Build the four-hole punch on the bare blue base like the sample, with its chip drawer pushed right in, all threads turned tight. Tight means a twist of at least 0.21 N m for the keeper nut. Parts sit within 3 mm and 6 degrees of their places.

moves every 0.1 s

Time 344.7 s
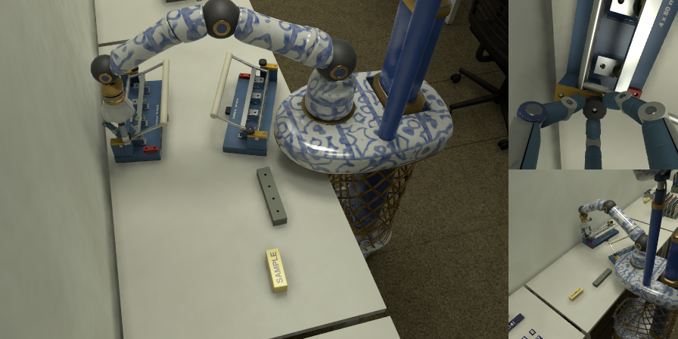C551 R403761494499600502598502480024t500482646i518510647m482510647e479668504

Rt500507496i486492493m512493494
R500499500500513500500t500505498i489494495m510495495
R500499500499536501500t500504498
R499499500499552501500
R499499500499557500500t500506498i487495494m510494495
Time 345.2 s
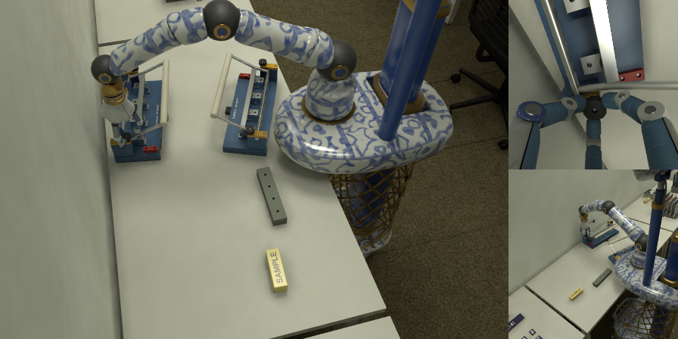C551 R403762494499600502570502429022t500482645i518509647m484510646e479668501

R500499500499557500500t500507497i485494493m511493494e502501487
R500499500499557501500t500508497i483494492m512492494
R500500500499556501500
R500500500499557501500t500508496
R500500500499557500500
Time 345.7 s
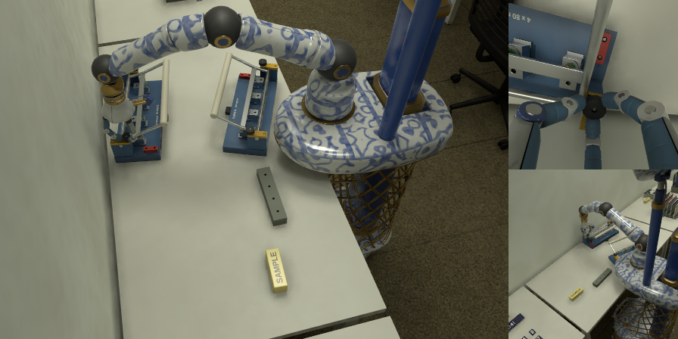C551 R404762495498600502469501405021t500482646i518508647m484509646e480668495

R500500500499557500500m512494494
R499500500499557501500e501505485
R499500499499557501500
R500500499499557500500
R500500500499557500500
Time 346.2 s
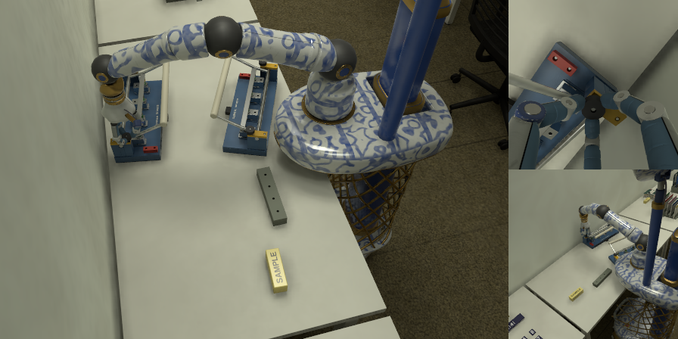C551 R404762495499600501401499484021t500481646i518508647m484508646e481671488

R499500499500557501500
R499500499500557501500
R499500499499557501500
R499500499499557501500
R499500500499543501500e501506491
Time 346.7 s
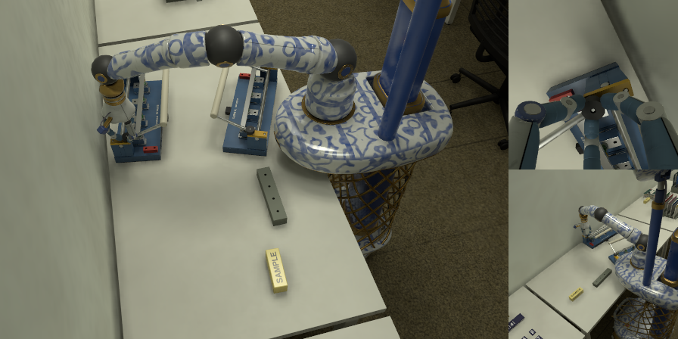C551 R404762494499600502438498579021t500481645i517508646m483508646e481674483

R499500500499520501500
R499500500500505500500
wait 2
Rt500504498i493497497m507498497
Rt500499500i500499500m501500500
Ri501500500m499500500
Rt500499500i501501500m499501500
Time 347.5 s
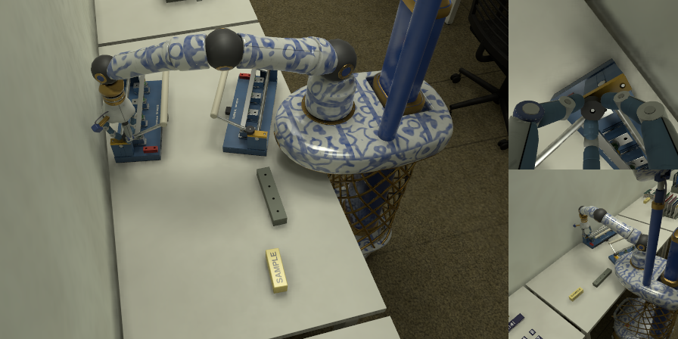C551 R404761494499600502447498585025t500479646i518509647m480508647e482675482

Rt500498500i502502500m499501500
R500500500t500498500i503502500m499502500
R500500500500500500500t500497500m499502500
Rt500499500
hold
Ri501501500m499501500
R500500500500487500500t500499501m499502500
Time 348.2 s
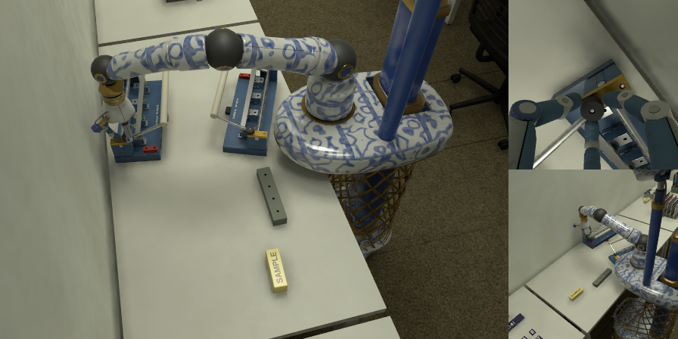C551 R403762494499600502447498584031t500477646i521511647m479510647e481675482

R500500500501464500500i501501500
R501499501501448500500i501501500
R501499501501443499500t500499500m500501500
R500500501501443499500
R499500500501443499500
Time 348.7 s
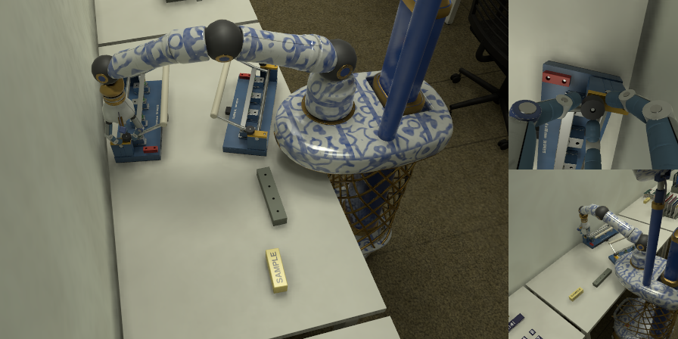C551 R404762495498600502400498510034t500475647i522512647m478512647e481671487

R500499500501443499500e499497508
R500499500501444499500
R500500500501443499500
R500500500500443499500
R500499500500443499500
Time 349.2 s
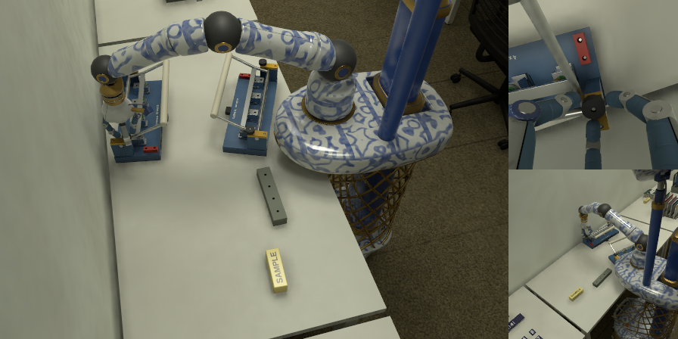C551 R403762495499600502446501416034t500475647i522512647m478513647e480670493

R500499500501443500500
R500500500501444500500
R500500500501444500500e499498507
R500499500501443499500
R500499500501443499500
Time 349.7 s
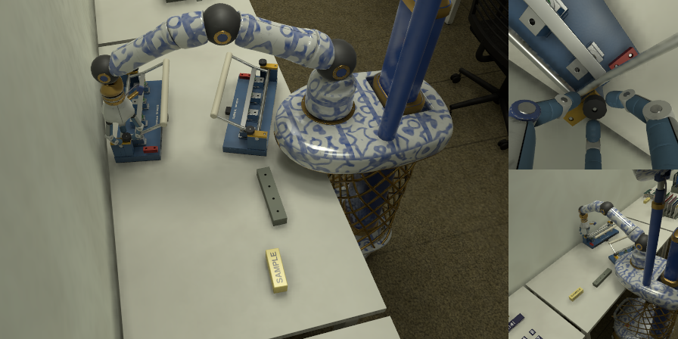C551 R403762494498600502541502409034t500475647i522512647m478513647e480668498

R500500500501443500500
R500500500501443500500
R500499500501456499500
R500500500500480500500
hold
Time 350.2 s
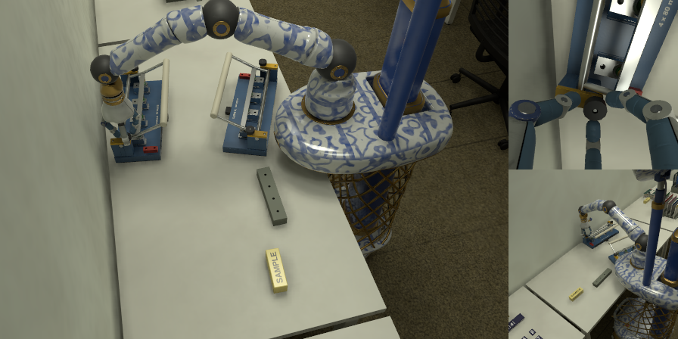C551 R403762495498600502598502480034t500475647i522512647m478513647e479668503

R501499500500500500500
hold
R500500500
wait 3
R501501500
hold
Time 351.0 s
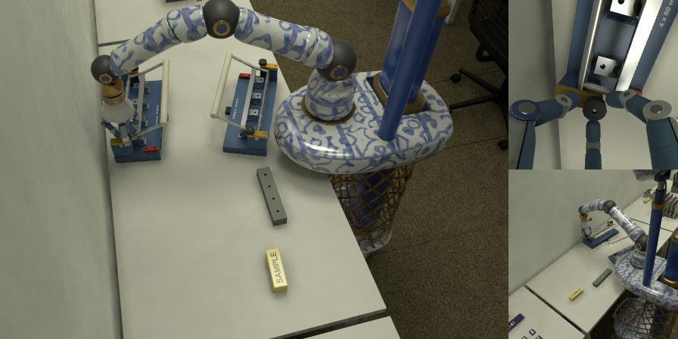C551 R403762494498600502598502480034t500475647i522512647m478513647e479668503

R500500500
hold
Rt500503500i497499500m503498500
Rt500505500i495497500m505497500
Rt500505500
Rt500505500i495497500m505497500
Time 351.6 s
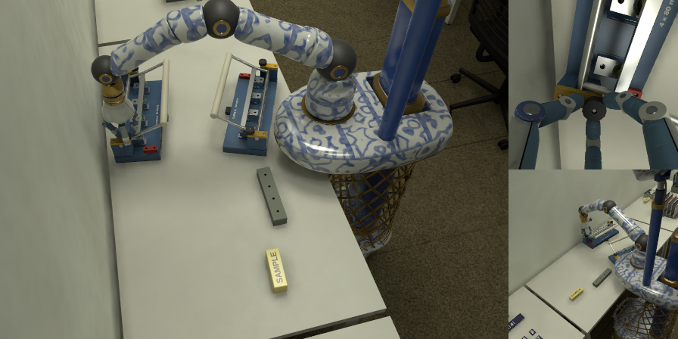C551 R403762494498600502598502480026t500479647i519511647m481511647e479668503

Rt500501500i497499499m503499499
Rt500504498i493496496m507496496
Rt500507496i488493493m512493493
Rt500509495i486492492m514492492
R500499500500504500500m513493493
R500499500499524500500
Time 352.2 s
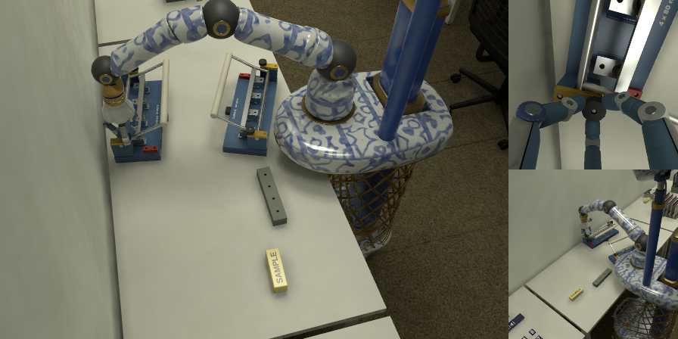C551 R404762494498600502598502479022t500482645i517509646m483509646e479668503

R500499500499546501500m513494494
R500499501499555501500t500508497
R500499500499557500500
R500499500499558500500e501502485
R500499500499557501500
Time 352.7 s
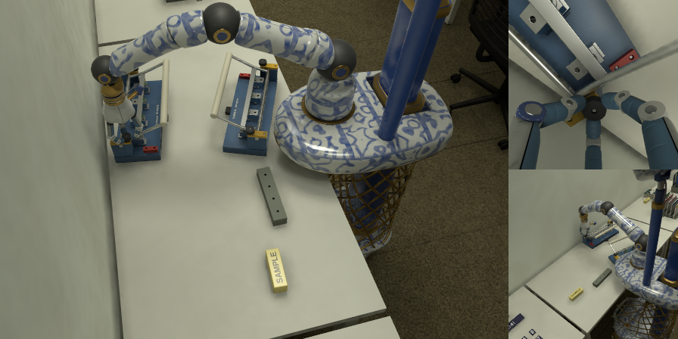C551 R403762495499600501544502410022t500482646i518508646m484510646e480668497

R500499500499557501500
R500499500499557500500i485495493m511493494
R500499500499557500500
R500499500499556501500
R500499500499557501500
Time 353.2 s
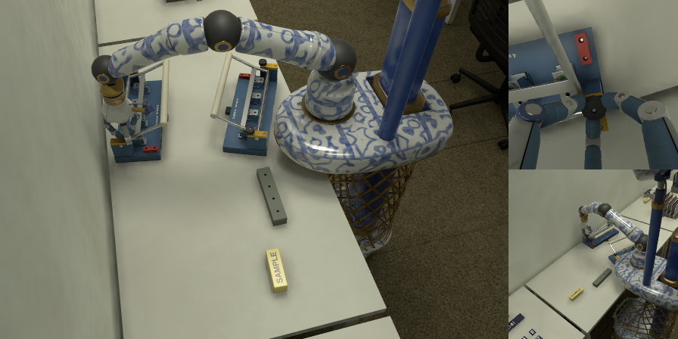C551 R404762495499600502440500420022t500482646i518508646m484509646e481669492

R500499500499557500500e501506486
R500499499499557500500
R500500499499557501500
R500500500499557501500
R500499499499556501500
